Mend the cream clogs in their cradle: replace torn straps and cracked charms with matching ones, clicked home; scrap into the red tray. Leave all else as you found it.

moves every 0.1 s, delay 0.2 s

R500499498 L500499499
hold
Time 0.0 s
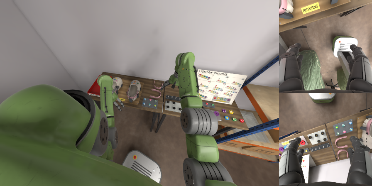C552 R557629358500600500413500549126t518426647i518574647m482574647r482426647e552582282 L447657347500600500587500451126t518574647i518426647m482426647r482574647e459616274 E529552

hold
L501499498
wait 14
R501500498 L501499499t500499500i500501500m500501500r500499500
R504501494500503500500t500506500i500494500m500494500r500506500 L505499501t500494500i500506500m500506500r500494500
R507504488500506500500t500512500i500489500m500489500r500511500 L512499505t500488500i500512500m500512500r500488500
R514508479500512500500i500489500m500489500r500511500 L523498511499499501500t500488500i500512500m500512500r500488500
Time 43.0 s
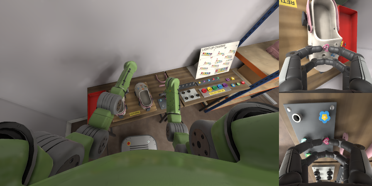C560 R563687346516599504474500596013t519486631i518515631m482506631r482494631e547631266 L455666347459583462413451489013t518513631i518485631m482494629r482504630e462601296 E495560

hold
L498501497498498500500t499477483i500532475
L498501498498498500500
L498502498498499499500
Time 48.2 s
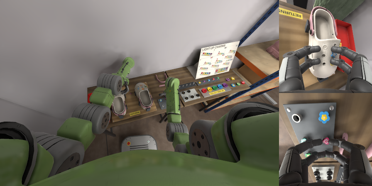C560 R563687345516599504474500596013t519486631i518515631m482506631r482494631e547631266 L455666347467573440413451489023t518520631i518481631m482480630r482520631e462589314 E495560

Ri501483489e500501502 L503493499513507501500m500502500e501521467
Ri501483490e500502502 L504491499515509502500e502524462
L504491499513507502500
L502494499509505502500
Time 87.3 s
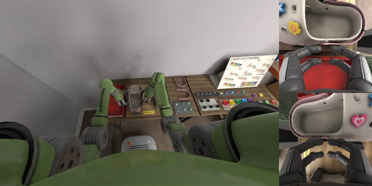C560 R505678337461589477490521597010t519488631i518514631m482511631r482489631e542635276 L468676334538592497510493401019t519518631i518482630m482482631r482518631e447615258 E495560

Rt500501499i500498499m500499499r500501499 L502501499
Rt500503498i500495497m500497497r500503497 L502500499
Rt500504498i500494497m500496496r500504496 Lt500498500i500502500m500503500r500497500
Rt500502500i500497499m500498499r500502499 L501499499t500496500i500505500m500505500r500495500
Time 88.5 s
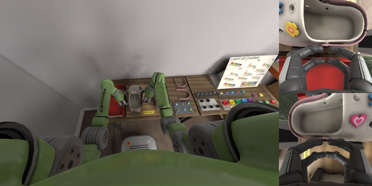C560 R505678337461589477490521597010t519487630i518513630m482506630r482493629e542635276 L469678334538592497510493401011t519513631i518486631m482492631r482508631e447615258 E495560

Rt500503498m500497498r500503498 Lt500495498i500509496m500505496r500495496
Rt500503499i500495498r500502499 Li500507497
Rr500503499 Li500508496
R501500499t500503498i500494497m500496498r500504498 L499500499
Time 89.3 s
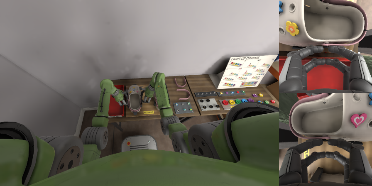C560 R506678337461589477491521597010t519487630i518513631m482506629r482494629e542635276 L468678334538592497510493401010t519513631i518487631m482494629r482506630e447615258 E495560

R512500500505500495500 L474496493502501509500
R511502500509500491500 L468495490503502514500
R511506500512500487500 L464499488503502518500
R508512500513499483500 L469512490502502517500
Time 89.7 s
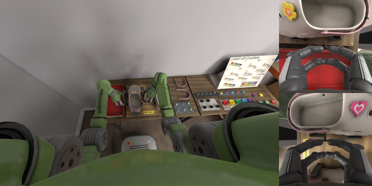C560 R511678337465592481491517598010t519487630i518513630m482507630r482493630e543635273 L459677332530595499510496401010t519513631i518487631m482493629r482507630e446615254 E495560

R506517500511499481500 L478524494501501514500i500505498m500503499r500497499
R504515501507500485500 L486527497500501509500t500496498i500506497
R503511501504500490500 L492521499500500506500m500504498r500496498
R502505500502500495500 L497512499t499495498i500507497
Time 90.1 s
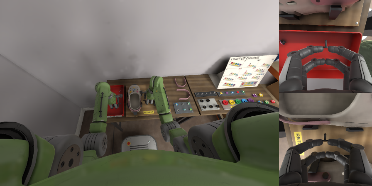C560 R515683339485599496492503600010t519487630i518513630m482507630r482493630e541637268 L447682329511599501508500400010t519513631i518487631m482493629r482507629e447617252 E495560

R501501499501500498500 Lt499496499i500505498m500503499r500498499
Lt500497499i500504498m500501500
hold
R500500499i500496499m500497499r500502499 Lt500497498i500506497m500503499
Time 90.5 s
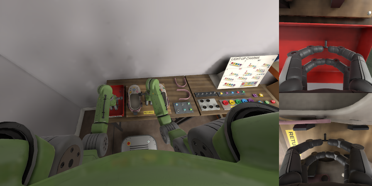C560 R516686339495600499493500600010t519487630i518513630m482507630r482493630e541637266 L445688328505600500508500400010t518512631i518487631m482494630r482506630e447619251 E495560

R500502499t500503499i500495498m500497498r500503498 L500502500t500496497m500504498r500497498
R500505499t500504499i500494498m500495498r500504498 L500505500t500495497i500508496m500505498r500496498
R500507499t500504498 L501508499
R500508499t500503499i500495498m500497499r500503499 L501508498t500496498i500506497m500503498
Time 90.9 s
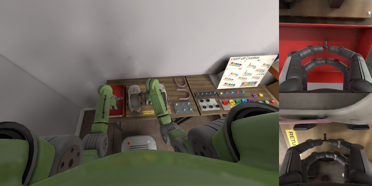C560 R516687339495600499493500600010t519487630i518513631m482506630r482493629e541638266 L445688329505600501508500400010t518512631i518487631m482494630r482506630e447620252 E495560

R500506499501499500500t500501499i500498499m500499499r500501499 L500505499t500499499i500502499m500501499r500499499
Rt500499500i500501500m500501500r500499500 L500502499t500501500i500499500m500499500r500501500
R500500499t500498500m500502500 L500499499t500502500i500498500m500498500
R500496499t500499500i500500499m500500499 L500496499t500501500i500499500m500499500
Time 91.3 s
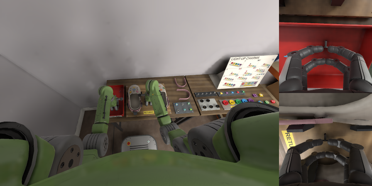C560 R516690339495600500492500600009t519487631i518513631m482506630r482493630e541638265 L445691329506600501508500400010t519513631i518487631m482494630r482507630e447621252 E495560

R500487500500499500500t500496500i500504500m500508500r500493500 L500487499500501501500t500501500i500498500m500498500r500502500
R500477500500496500500t500499500i500503500m500506501r500494501 L501479499500502501500t500502499m500494500r500506500
R500464502501488500500t500494500i500508500m500511501r500489501 L501475499500505500500t500507499i500493499m500489500r500511500
R500456504501478500500t500490500i500512500m500514501r500487501 L500475498499509500500t500512500i500488500m500484501r500516501
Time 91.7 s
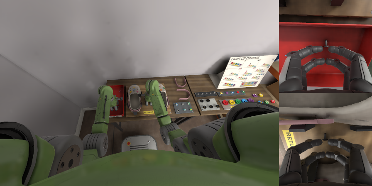C560 R516688339495600500491500600012t519485631i518513631m482508630r482491630e541638266 L445689328505600500507500400012t519514631i518486631m482492630r482508630e447620251 E495560

R502451507501468499500t500485501i500516500m500517500r500483500 L500476498499512500500t500516502i500484500m500482501r500518501
R504451509501463499500t500484506i500518508m500519506r500482506 L501477498499514500500t500516506i500482508m500481506r500519506
R513461509501463499500t500485512i500519515m500519513r500481513 L501479498498515500500t500515511i500481514m500482512r500518512
R523474509501466499500t500483514i500514513m500519515r500481515 L500479498498515500500t500516513i500481513m500482514r500518514
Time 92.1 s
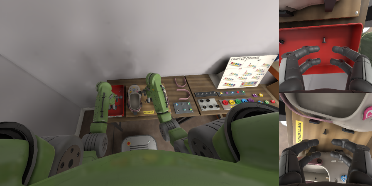C560 R516671341495600500463498593034t519475631i518525631m482523631r482477631e540633270 L445679328505600500496500400034t519525631i518475631m482478631r482522631e447617251 E495560

R531486509501469499500t500482509i500518508m500518510r500481510 L501480499499515500500t500516510i500482508m500481510r500519510
R535492510501471499500t500482504i500518503m500518504r500482504 L504482498499515500500t500517505i500483503m500482505r500518505
R537495510501471499500t500482501i500520501m500518501r500483501 L509485499499514500500t500520502i500482501m500482502r500518502
R537495510501472500500t500486500i500514500m500514500r500486500 L512488501499513500500i500486500m500485500r500515500
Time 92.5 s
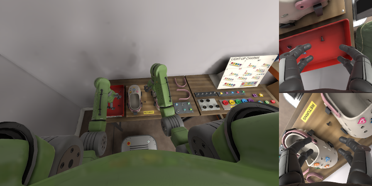C560 R524659345496600500424497565076t519453645i518546645m482547646r482453646e541624274 L445670328504600497474498403078t519546645i518452645m482454645r482546645e447613253 E495560

R537495510501472499500 L515490502498513499500i500493500r500509500
R537495510502472499500 L516492502498514499500e503499509
R536495510502472499500 L517493501499514499500
R536495509501472499500m500501500 L517493501499513499500
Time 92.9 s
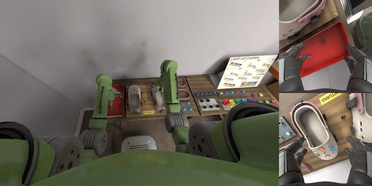C560 R540657349496600499404497529114t519435647i518565647m482565647r482435647e545619277 L450665328504600494456496410115t519565647i518434647m482435647r482565647e447611255 E495560

R537495509501472499500 L517492501499513499500
R538497509501471499500 L517492501499513499500
R541501507501468499500 L517492502499513499500
R544506505501466499500 L517492502499513499500
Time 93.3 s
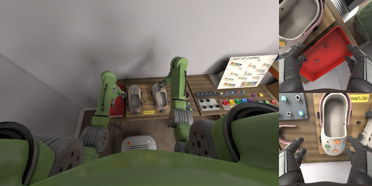C560 R557655354497600500401497483116t519434647i518566647m482566647r482434647e550613281 L458662329503600492437496423116t519566647i518434647m482434646r482566647e449610258 E495560

R547510503502464499500 L517493502499514499500
R549513502502463499500 L517495500499514499500
R550514502502462498500 L518497500499514498500
R549514502501462498500 L518500499499514498500
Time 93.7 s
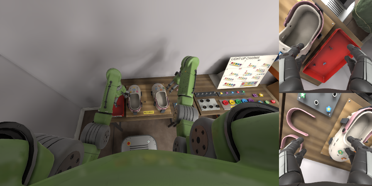C560 R573658356497600500418498443116t519434647i518566647m482566647r482434647e555611284 L464659330502599490425495435116t519566647i518434647m482434646r482566647e450608261 E495560

R543514502501465498500 L519502500499514498500
R536516501501468499500 L519504499498514498500
R522518500501473499500 L519504499498514498500
R511520500501478499500 L518503499499514498500
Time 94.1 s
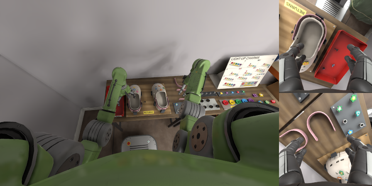C560 R595665358499600500463499407116t519434647i518566647m482566647r482434647e564609289 L473659330502599487411496454116t519566647i518434647m482434646r482566647e453608264 E495560

R502520499501483499500 L518503499499514498500
R500518498501486499500 L518503499499514498500
R499513499501489499500 L518503499499513498500
R499509499500493499500 L517503499499512498500
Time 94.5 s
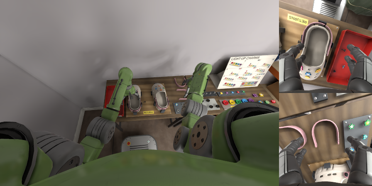C560 R600672358499600500490500400116t519434647i518566647m482566647r482434647e565611289 L480661330502599485404497471116t519566647i518434647m482434646r482566647e455608266 E495560

L513503499499510498500
L507501500500506498500
L503500499500503499500
hold
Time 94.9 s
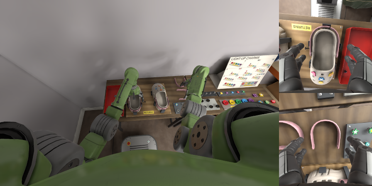C560 R600677358500600500502500400116t519434647i518566647m482566647r482434647e565612289 L487662330501598483401499488116t519566647i518434647m482434646r482566647e458609269 E495560

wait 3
L499500499
R499499499
R498499499 L497500499
hold
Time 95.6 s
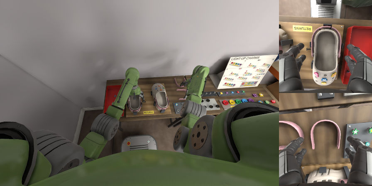C560 R600677358500600500501500400116t519434647i518566647m482566647r482434647e565612289 L488663330501598482400500490116t519566647i518434647m482434646r482566647e458609269 E495560

hold
hold
R499501499 L499502499
R499505499 L499506499
R499510499 L499511499500501500500
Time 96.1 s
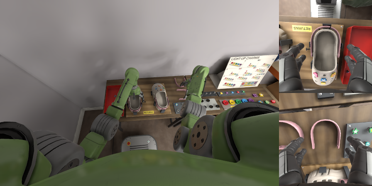C560 R600677358500600500501500400116t519434647i518566647m482566647r482434647e565612289 L487663330501598482400500490116t519566647i518434647m482434646r482566647e458609269 E495560

R499514499 L498515499
R500516499 L498517499
R499517499t500503500i500497500m500497500r500503500 L499517499t500497500i500503500m500504500r500497500
R499514499t500509500i500491500m500492500r500508500 L499513499t500494500i500505500m500506500r500495500
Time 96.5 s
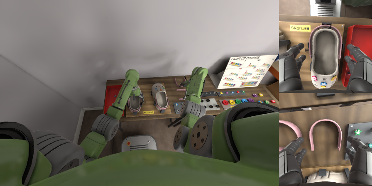C560 R600681358500600500502500400116t519434647i518566647m482566647r482434647e565614289 L487667330501598482400500491116t519566647i518434647m482434646r482566647e458611269 E495560

R499509499i500495500m500495500r500505500 L499508499t500495500r500495500
R499504498t500504501i500493501m500494501r500506501 Li500505500m500506500r500495500
R500501499t500497500i500498500m500498500r500502500 Lt500499500i500505500m500505500r500495500
Rt500495500i500495500m500495500r500504500 L499500498t500499500
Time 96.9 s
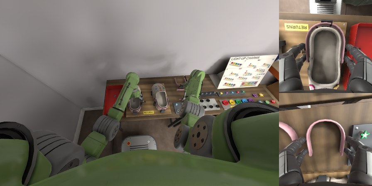C560 R599687358500600500501500400103t519441647i518560647m482560647r482440647e565615289 L487673330501598482400500491107t519561647i518439647m482439646r482562647e458614269 E495560

Rt499500500i500495500m500496500 Lt500497500i500501500m500501501r500500501
Rt500508501i500487501m500487501r500513501 Lt500496500r500500501
R499498498t500515501i500479501m500480501r500523501 L499499499t500498500i500506501m500507501r500494501
R499494498t500514501i500478501m500478501r500524501 L499496499t500493501i500515502m500517501r500485501
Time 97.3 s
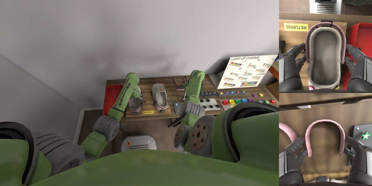C560 R600688358500600500501500400102t518439647i518557646m482558647r482440646e565616289 L487673330501598482400500491103t519559647i518441646m482441646r482560647e458614269 E495560

R499488499r500524501 L499492498t500487501i500524501m500525500r500477500
R498479500 L499485497t500485501i500525500m500526500r500476500
R496471499500501500500 L498479496i500523500r500475500
R490466499500504500500 L494475496501497500500m500524500
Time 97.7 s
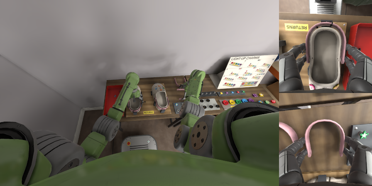C560 R600685358500600500501500400098t519441647i518556647m482556647r482441646e565615289 L487671330501598482400500491100t519559647i518443647m482443646r482559647e458613268 E495560

R481463499500507500500 L487476495501492500500
R470462499500512500500 L475481493501484501500
R462462499500516500500 L462487493502476501500
R456465499499518500500 L453494497502470501500
